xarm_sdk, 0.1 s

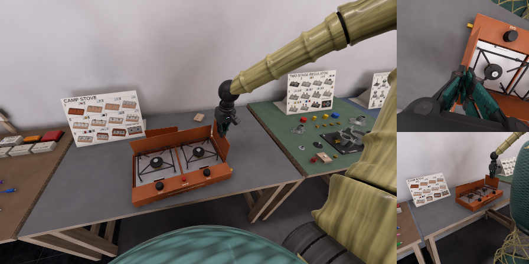R 610 -304 198, 7 0 -100, 1 100 0, 3. Base. Head -18 43. Camera 129 -27 695, 70 -23 -68, -31 -95 0
arm.set_servo_cartesian([609.7, -304.4, 197.5, -179.9, 3.9, 179.5])
arm.set_gripper_position(19)
base.move(0.0, 0.0, 0.0)
head.move(-17.9, 42.6)

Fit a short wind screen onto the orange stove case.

arm.set_servo_cartesian([609.9, -304.8, 194.2, -179.9, 3.9, 180.0])
arm.set_gripper_position(0)
